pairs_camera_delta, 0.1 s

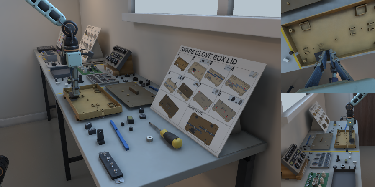R -300 -13 1142, 1 94 33, 45 29 -85, 13. Base. Camera 422, -1 -94 -33

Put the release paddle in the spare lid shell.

position x=-1 y=+1 z=+1 grip=-13
